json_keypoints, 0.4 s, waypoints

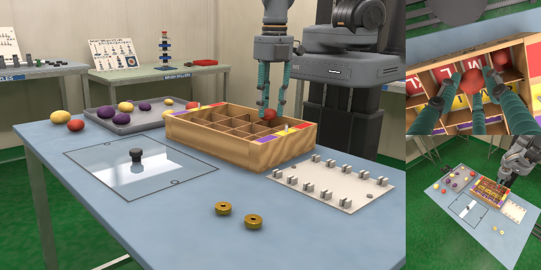R 346 36 92, 1 -1 -100, -49 87 -1, 43. Base. Camera 1079 649 336, -60 -74 -32, -77 63 0
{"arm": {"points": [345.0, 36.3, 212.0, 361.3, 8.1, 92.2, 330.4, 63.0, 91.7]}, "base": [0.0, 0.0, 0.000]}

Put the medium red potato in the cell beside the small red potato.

{"arm": {"points": [342.4, 42.0, 190.5, 362.0, 8.4, 70.5, 323.8, 76.4, 70.5]}, "base": [0.0, -0.2, 0.000]}
